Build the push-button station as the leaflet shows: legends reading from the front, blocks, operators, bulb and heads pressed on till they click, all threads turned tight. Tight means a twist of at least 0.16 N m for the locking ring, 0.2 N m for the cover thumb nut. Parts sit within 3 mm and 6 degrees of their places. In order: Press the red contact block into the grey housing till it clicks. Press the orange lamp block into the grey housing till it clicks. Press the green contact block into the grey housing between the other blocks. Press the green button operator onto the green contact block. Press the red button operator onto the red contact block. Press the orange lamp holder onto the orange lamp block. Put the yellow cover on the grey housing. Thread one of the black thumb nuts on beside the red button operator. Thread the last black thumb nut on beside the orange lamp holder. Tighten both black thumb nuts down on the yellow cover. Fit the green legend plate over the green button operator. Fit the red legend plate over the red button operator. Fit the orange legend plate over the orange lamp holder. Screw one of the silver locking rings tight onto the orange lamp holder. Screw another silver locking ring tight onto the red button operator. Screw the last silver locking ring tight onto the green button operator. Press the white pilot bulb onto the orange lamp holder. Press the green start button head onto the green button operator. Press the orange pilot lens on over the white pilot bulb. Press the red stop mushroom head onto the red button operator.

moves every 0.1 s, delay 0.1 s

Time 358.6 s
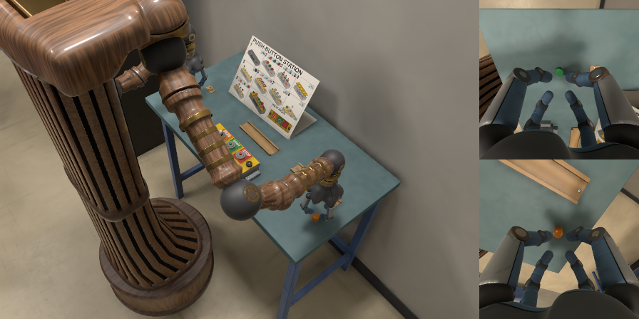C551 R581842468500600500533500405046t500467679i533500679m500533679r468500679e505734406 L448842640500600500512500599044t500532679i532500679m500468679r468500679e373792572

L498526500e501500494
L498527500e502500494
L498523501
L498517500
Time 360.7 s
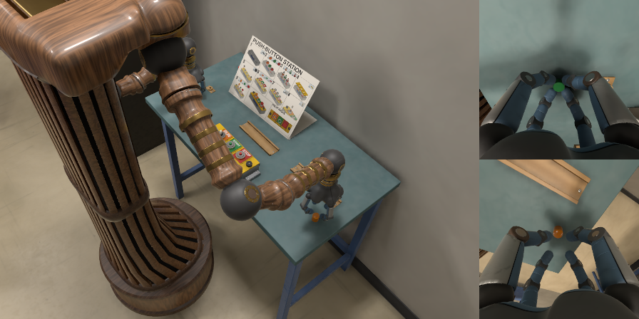C551 R581842468500600500533500405046t500467679i533500679m500533679r468500679e505734406 L448859641500600500512500599023t500522679i522500679m500479679r480500679e373792569

L498495500t500494496i491500494m500509494r509500494
L499488500500499500500t500490494i485500491m500516491r516500491
L499478500t500488493i483500490m500517490r517500490
L500470497t500489494i484500491
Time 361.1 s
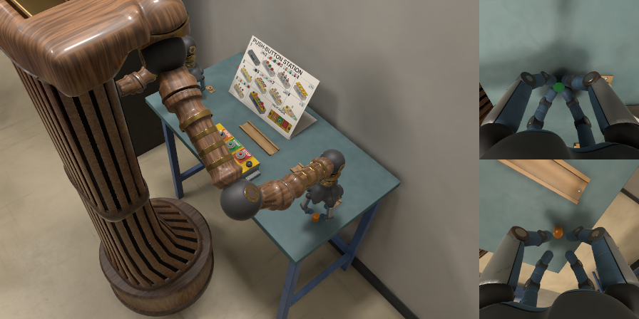C551 R581842468500600500533500405046t500467679i533500679m500533679r468500679e505734406 L448857641500600500512500599020t500520678i521500678m500481678r481500678e373792569

L506464486m500516491r516500491
L513463474
L518473463
L522484455
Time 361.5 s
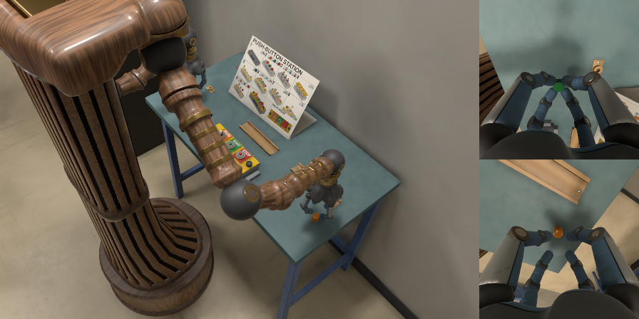C551 R581841468500600500533500405046t500467679i533500679m500533679r468500679e505734406 L451842635500600500512500599019t500520678i521500678m500481678r482500678e373792569

L524491451
L525495450e502499496
L525496451
L524496452
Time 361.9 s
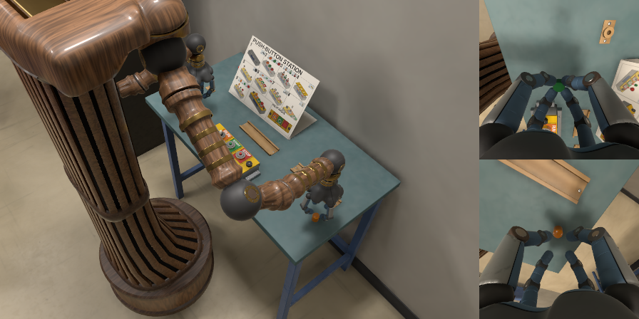C551 R581842468500600500533500405046t500467679i533500679m500533679r468500679e505734406 L462837614500600501512499599019t500520678i521500678m500481678r482500678e373792566

L524496451499501499500
L524496451
L524496451
L524495451
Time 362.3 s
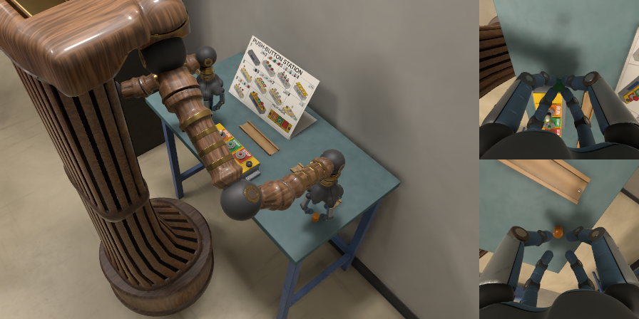C551 R581842468500600500533500405046t500467679i533500679m500533679r468500679e505733406 L474835592500600501512499599019t500520678i521500678m500481678r482500678e375792571

L524495451
L524496451
L524496451
L524497453
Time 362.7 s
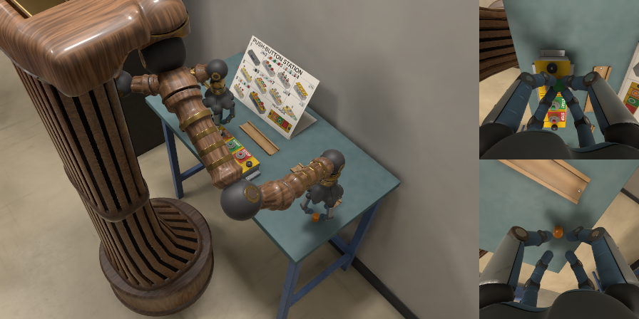C551 R581842468500600500533500405046t500467679i533500679m500533679r468500679e505733406 L485833570500600501512499599019t500520678i521500678m500481678r482500678e386791584

L521499459
L516502467
R498499500 L509507480
L503510492i484501492
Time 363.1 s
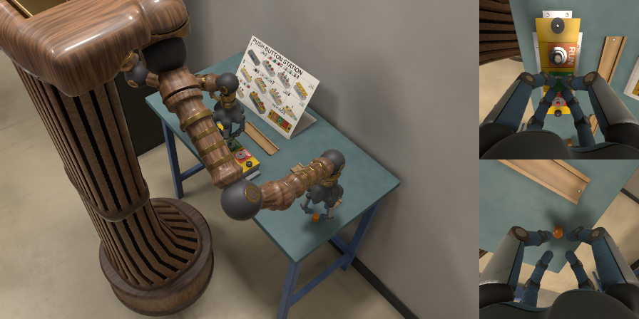C551 R581842468500600500533500405046t500467679i533500679m500533679r468500679e505733406 L495834552500600501512499599019t500520678i521500678m500481678r482500678e402786592

L500506499
hold
hold
L499500500
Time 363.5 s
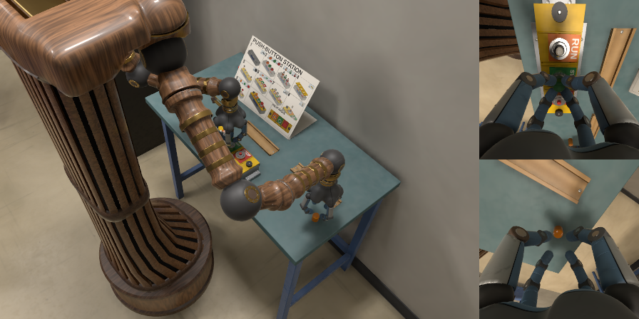C551 R581842468500600500533500405046t500467679i533500679m500533679r468500679e505733406 L496837549500600500513500599019t500520678i521500678m500481678r482500678e403786592

hold
hold
hold
R498511502e512494504 L499503500
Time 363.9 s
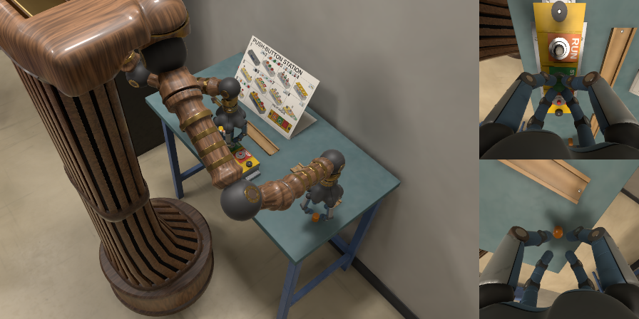C551 R581842468500600500533500405046t500467679i533500679m500533679r468500679e505734406 L496837549500600500513500599019t500520678i521500678m500481678r482500678e403786592

R498523504e516496508 L500508499
R499526503e509507510 L500509499
R498524502e503513510 L499508500
R498518501 L498507500
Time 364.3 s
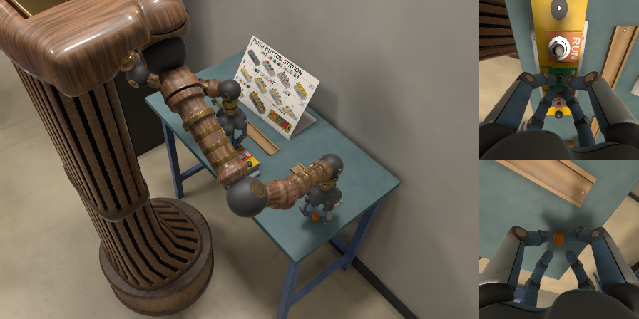C551 R581850469500600500533500405046t500467679i533500679m500533679r468500679e509733409 L497840549500600500513500599019t500520678i521500678m500481678r482500678e403786592

R498511500 L498505500
R498505500 L498506500
L498507500
hold
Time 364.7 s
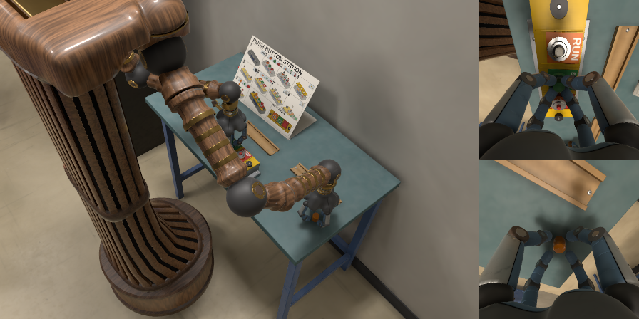C551 R580856469500600500533500405046t500467679i533500679m500533679r468500679e509737411 L497841549500600500513500599019t500520678i521500678m500482678r482500678e402787592

hold
L499503500m500515492r515500492
R499499500 L499499500
L498498500
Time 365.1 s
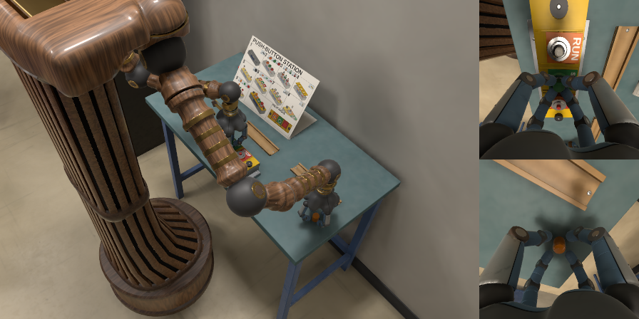C551 R581856469500600500533500405046t500467679i533500679m500533679r468500679e509737411 L497841549500600500513500599019t500520678i521500678m500481678r482500678e402787592

L498498500i483500491m500516491r516500491
hold
hold
R498499500500501500500t500505500i495500500m500495500r504500500 L499498500500501500500t500495497i491500496m500508496r508500496
Lt500499500i500501500m500501500r501500500e506497505
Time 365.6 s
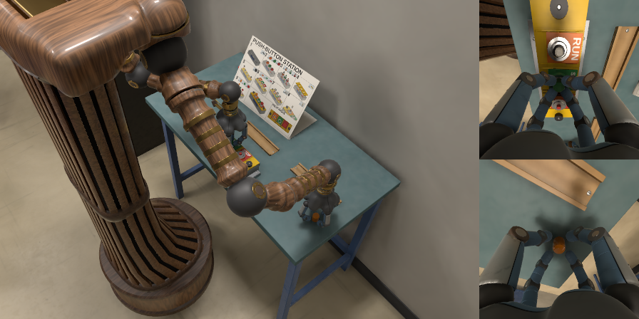C551 R581856469500600500533500405046t500467679i533500679m500533679r468500679e509737411 L497841549500600500513500599019t500520678i521500678m500481678r482500678e402787592

Rt500505500m500495500r505500500 Lt500501500i501500500m500499500r499500500
R499498500500499500500t500505500i495500500m500495500r505500500 L499497500500499500500t500501500i501500500m500498500r498500500
Rt500505500i495500500m500495500r505500500 L498493500t500502499i501500499m500498499r498500499
R499499500500501500500t500505500i495500500m500494500r505500500 L498487502t500502499i502500499m500497499r497500499
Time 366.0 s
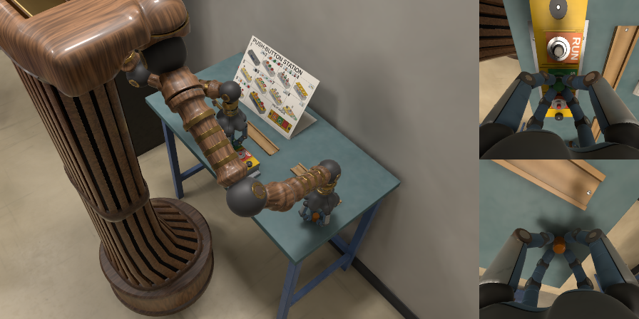C551 R581856469500600500532500405035t500473679i528500679m500528679r472500679e509737411 L497841549500600500513500599023t500522679i523500679m500479679r480500678e403786593

Rt500505500i495500500m500494500r505500500 L496484513t500506500i506500500m500493500r493500500
R499499501500499500500t500505500i495500500m500494500r505500500 L493484526i505500501r493500501
R498498501500499500500t500505500i495500500m500494500r505500500 L490488541500499500500t500504501m500495501r494500501
R498498500500501499500t500500499i494500500m500499499r500500499 L489494552
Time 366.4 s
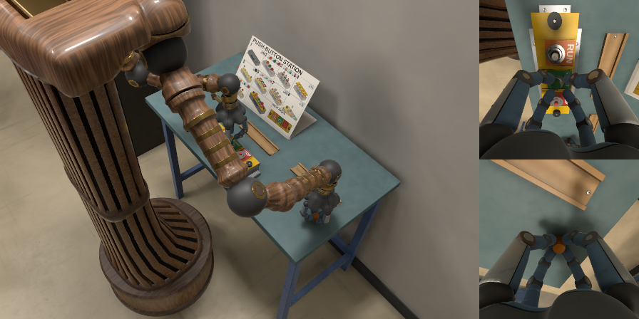C551 R581856469500600500532500405024t500479679i522500679m500522680r477500679e509737411 L496834555500600500513500599033t500527678i527500678m500474678r475500678e401787593

R498493500t500504497i495500497m500493496r505500497 L488499556500499500500i501500500
R498487500500499500500t500509495i489500493m500486492r512500493 L487501557
R498477501500497500500t500513494i485500491m500482491r517500492e504486494 L487502557501499501500
R495470504500495500500t500510496i489500494m500485493r514500494e506480491 L488502557m500499500
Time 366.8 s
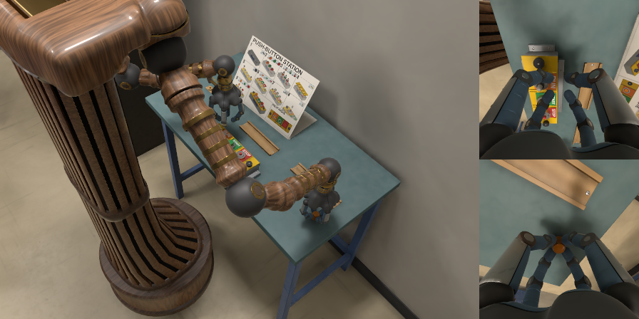C551 R580853470500600500532500405022t500480679i520500679m500521679r478500679e508736410 L491833579501600499511501599037t500529679i528500679m500472678r472500679e390790591

R484469516500493500500i489500494e512470490 L488503558501498500500
R471473528500491501500t500510495i487500493m500484492r515500493e513473493 L487503558501498500500
R463481535500490501500t500512494i485500492m500482490r517500491e508487499 L487503557
R460490539500489501500t500513493i484499491m500480489r518500490e506499504 L488504557501499500500
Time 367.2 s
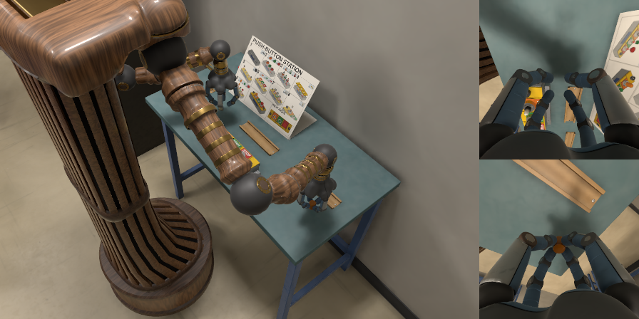C551 R574841476501600500542500409021t500480679i519500678m500521680r479500679e512725405 L486834604501600499509501600038t500529679i529500679m500471678r472500679e385790592

R460494540500488501500e507504507 L488504557501498500500
R459496539500487501500r518501490e509505509 L488503557
R460495539500486500500e511506512 L489502557501499500500
R460495539500486500500e513507514 L490503557501498500500
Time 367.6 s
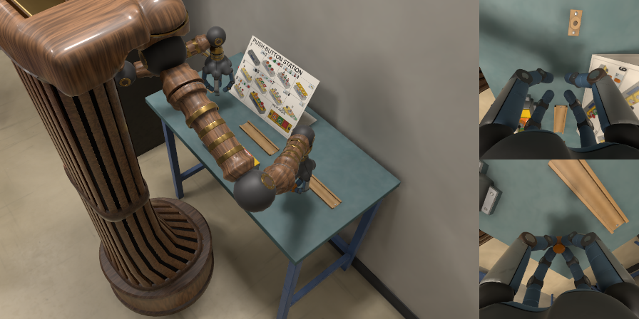C551 R556838493500600500558500419020t500480679i519500678m500520679r479500679e514725408 L481836630501600499507501600038t500529679i529500679m500471678r472500679e384789598

R460495539501486501500e515508517 L493504557
R460496539500485501500e517509520 L497503558501499500500
R460496539500485500500e518511524 L502503557501499500500
R460495539500486501500e519513527 L507503557
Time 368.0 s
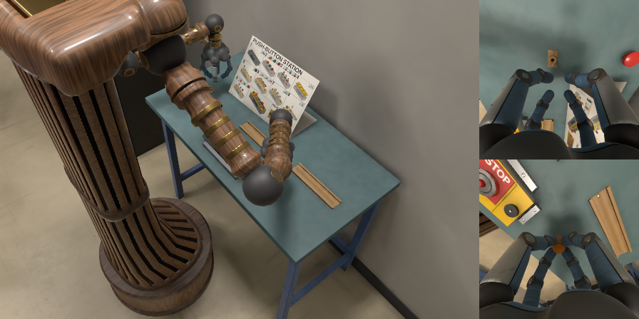C551 R539836511500600500575500434020t500481679i519500678m500520679r479500679e521729415 L478838656500600499505501600038t500529679i529500679m500471678r472500679e386786611

R460495539500486501500e519514531 L515503553500499499500
R460495539500485501500e512522532 L525503548
R460495538500486500500 L537503539
R460495538501487500500 L545502529
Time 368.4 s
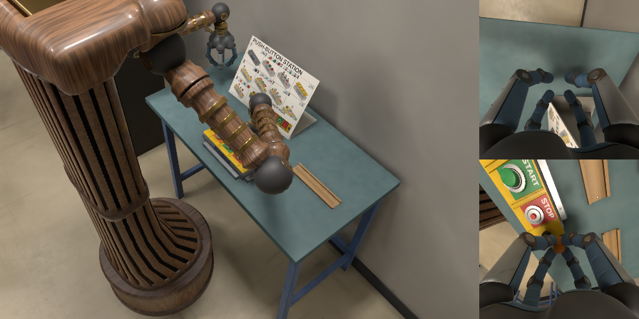C551 R522834528500600500588500452020t500481679i519500678m500520679r479500679e527736428 L486840680499600499504501600038t500529679i529500679m500471678r472500679e394776631

R460496538500487500500 L544500519
R460496539500487500500 L537500512
R459495539500488500500e510521550 L526500508
R460495537500490500500e507519551 L516499505
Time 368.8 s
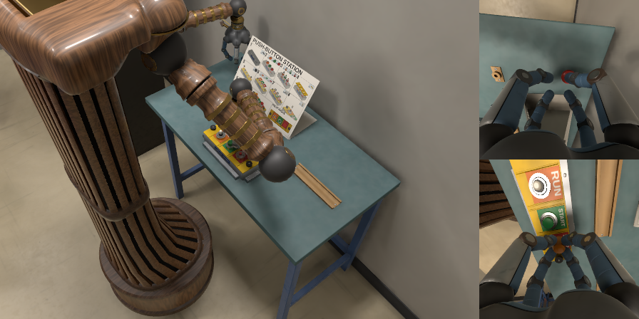C551 R504832546500600500596500471020t500481679i519500678m500520679r479500679e532746447 L504841690499600499504501600038t500529679i529500679m500471678r472500679e413761642

R465495533501492500500 L507499501
R471496527501494500500 L500500499501500499500
R479498519500496500500
R486499511500497500500 L499499499
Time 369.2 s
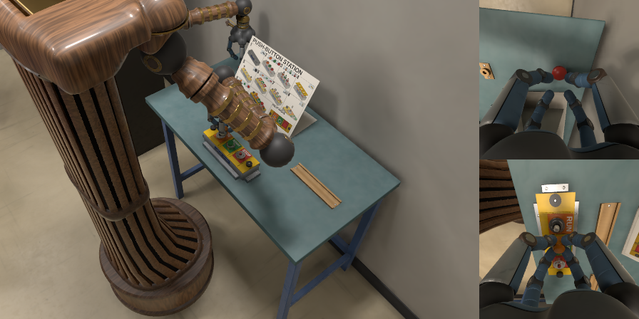C551 R489830560500600500599500484020t500481679i519500678m500520679r479500679e533754466 L509842692500600500504500600038t500529679i529500679m500471678r472500679e417758643

R494499505
R498499501
hold
hold
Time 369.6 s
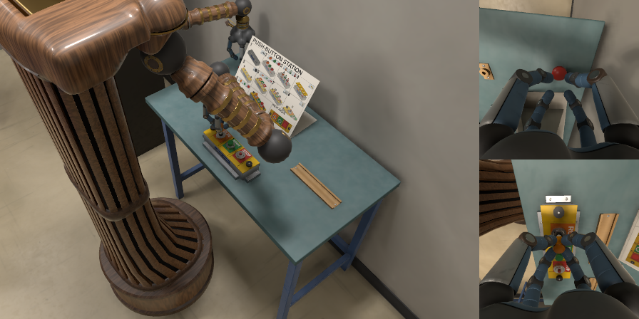C551 R486830564500600500599500486020t500481679i519500678m500520679r479500679e532756471 L509842692500600500504500600038t500529679i529500679m500471678r472500679e417758643

hold
R499499500
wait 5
R499500499
L499499498
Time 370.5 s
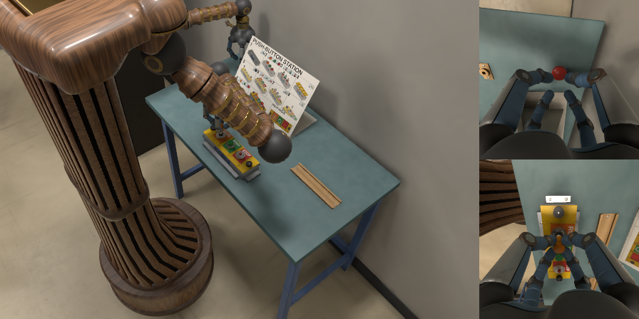C551 R486830564500600500599500486020t500481679i519500678m500520679r479500679e532756470 L509842692500600500504500600038t500529679i529500679m500471678r472500679e417758643

hold
L498499499
hold
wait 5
R499507499 L499512500t500502500i502500500m500497500r497500500
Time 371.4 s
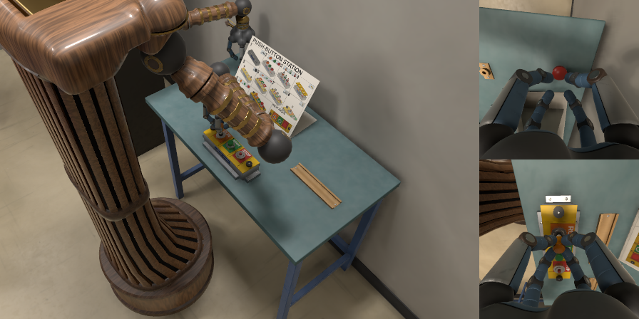C551 R486830563500600500599500486020t500481679i519500678m500520679r479500679e532756470 L509842692500600500504500600038t500529679i529500679m500471678r472500679e417758642

R499514499 L500526500t500508500i508500500m500492500r491500500
R499514499 L500530500t500511500i511500500m500489500r489500500
R499511499 L500526500
R499509500 L499519500
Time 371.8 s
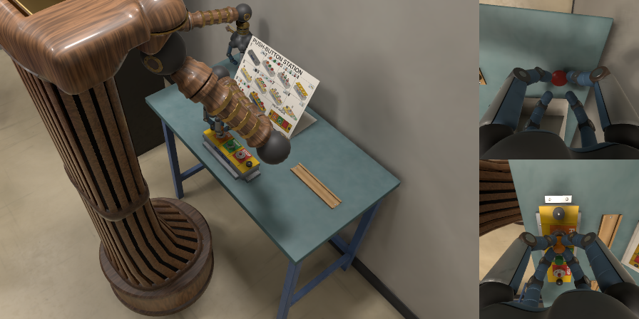C551 R486835563500600500599500486020t500481679i519500678m500520679r479500679e531757470 L509851692500600499504501600051t500536679i535500679m500465678r465500678e421757641

R499508500 L498513499
R499506499e502499503 L498506499
R499506499
R499507499
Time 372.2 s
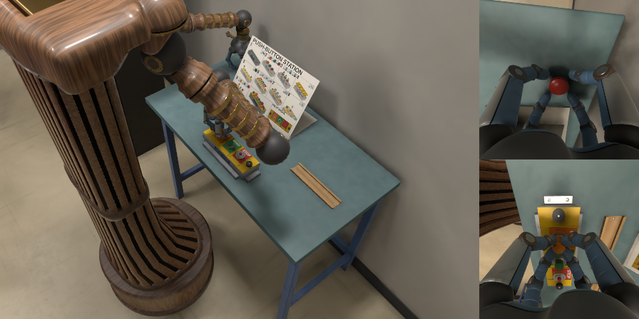C551 R486838563500600500599500486020t500481679i519500678m500520679r479500679e531757470 L509858692500600500504500600060t500540679i540500679m500460678r460500679e424755641

R499508499
hold
R500507499
R500504499
R500501499
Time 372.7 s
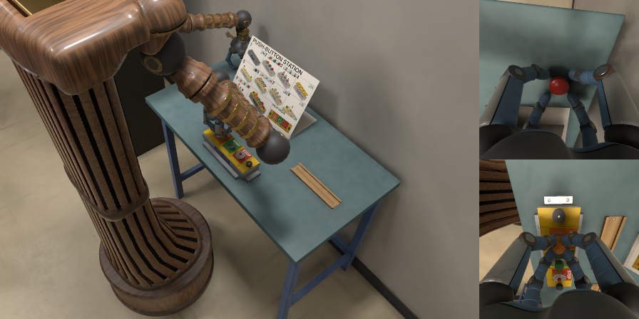C551 R486839563500600500599500486020t500481679i519500678m500520679r480500678e531757470 L509858692500600500504500600060t500540679i540500679m500460678r460500679e424756640

R499500499
R499499499
hold
Rr518500490
Ri483500490
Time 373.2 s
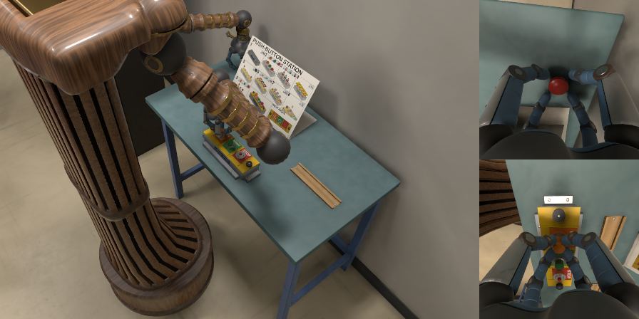C551 R486838563500600500599500486020t500480679i519500678m500520679r479500679e531758470 L510858692500600500504500600060t500540679i540500679m500460678r460500679e423756641

hold
Rt500510495i487500493m500485492r513500493 Lt500497500i497500500m500502500r502500500
Rt500503499i496500498m500495498r505500498 Lt500495500i495500500m500504500r504500500
R499499499500501500500t500499500i501500500m500501500r499500500 L498499499500501500500t500495500
Rt500499500i501500500m500501500r499500500 Lt500495500i495500500m500504500r504500500
R499499500500499499500t500498499i501500499m500502499r498500499 L498499499500499500500t500495500i495500500m500504500r504500500
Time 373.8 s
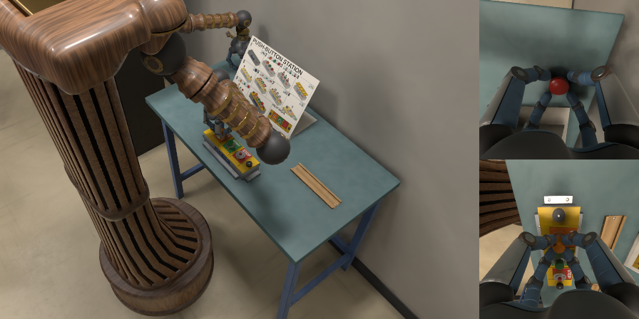C551 R486838563500600500599500486023t500479680i521500679m500522680r478500679e531757470 L509858692500600500505500600052t500535679i536500679m500463679r464500679e423756641

R499494500t500498499i502500499m500502499r498500499 L499499499500500500500t500495500i495500500m500504500r504500500
R501488498500500500500t500494500i506500500m500506500r495500500 Lt500495500i495500500m500504500r504500500
R507483492t500493500i508500500m500507500r493500500 Lt500495500i495500500m500504500r505500500
R515483484i506500501m500505500r495500501 L498498499500499500500t500495500i495500500m500504500
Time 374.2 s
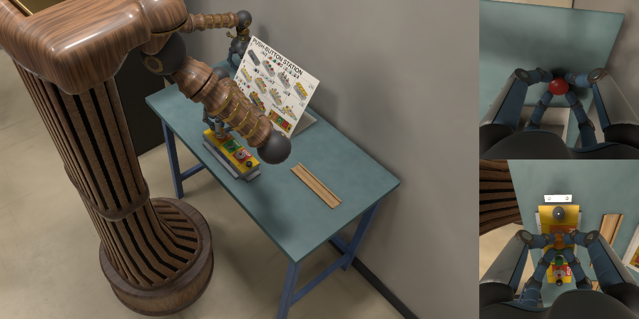C551 R487835563500600500599500486031t500475679i525500678m500525679r475500678e531757470 L510858692500600500505500600042t500529679i530500679m500468679r468500679e424756641

R525488473 Lt500495500i494500500m500504500r505500500
R534495464e511470459 L498498499500501500500t500500499i499500500m499500500r502500500
R538499460e509467456 L499492499t500495497i492500496m500508497r508500497
R538501460e504468457 L498485499500499500500t500489494i484500491m500516492r515500492
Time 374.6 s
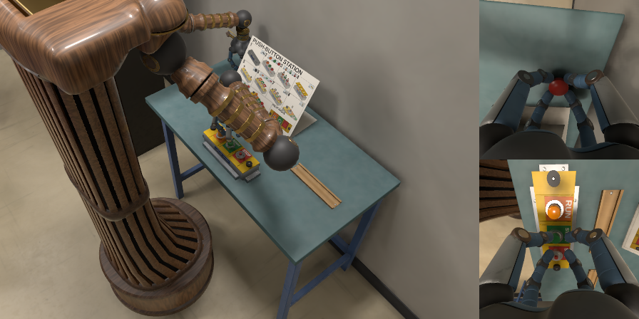C551 R499830550500600500599500486039t500470679i529500679m500529679r471500679e535747456 L509857692500600500505500600038t500527679i528500680m500469679r471500679e423756641

R538502461e500469459 L492476497t500485493i478500488m500521489r521500489
R537502462e498469462 L484471493i480500489
R534501465e497472468 L473475488
R531501468e497475473 L463483483500500500500i480501490
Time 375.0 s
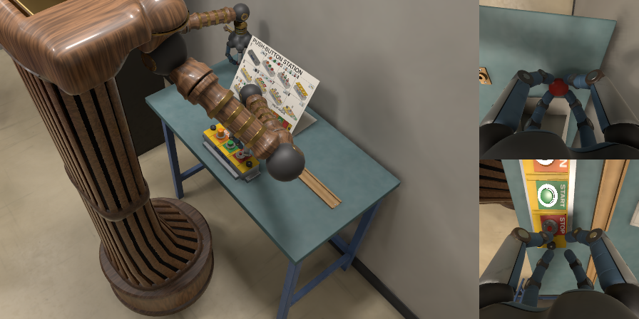C551 R517831533500600500599500486039t500470679i529500679m500529679r471500679e536733436 L505846690500600500504500600035t500525678i526499678m500471678r472500678e415761641

R531502467e496476475 L456489478
R535502464e494475475 L450493475
R538502461e493474476 L447495474
R538502461e493475478 L446497473
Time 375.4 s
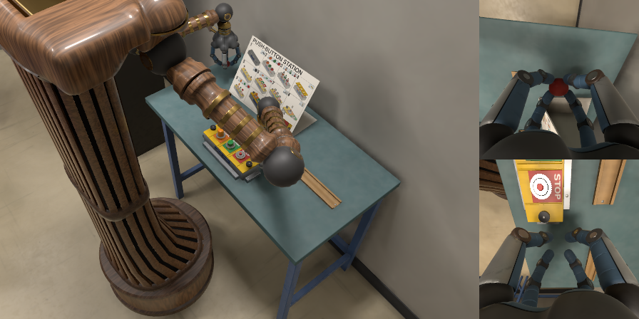C551 R533833517500600500599500486039t500470679i529500679m500529679r471500679e533721423 L486842680501600501504499600035t500525678i526500678m500471678r472500678e395775631

R538502461e494476481 L449497469
R538501462e494478483 L453497464
R535501465e495483488 L462497457499501502500
R529501470e496487491 L474496449499502502500
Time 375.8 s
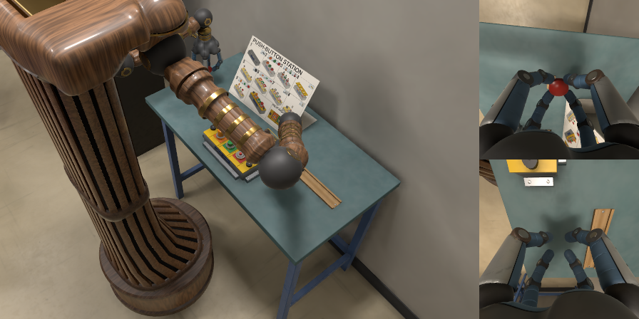C551 R550834500500600500599500486039t500470679i529500679m500529679r471500679e529710414 L465840665502600501504499600035t500525678i526500678m500471678r472500678e380787609

R523500477e498491495 L488495444m501519491r520499490
R515500484e499494497 L502495443
R508500491e500495498 L513496443500501501500
L518496445500502501500
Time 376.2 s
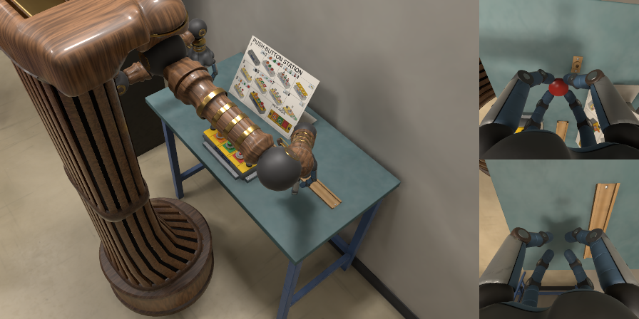C551 R560834491500600500599500486039t500470679i529500679m500529679r471500679e528706411 L462837640501600501505499600035t500525678i526500679m500471678r472500678e378792585

L520495446499502501500
L521495446
L522495446499501500500
L522495446499502500500
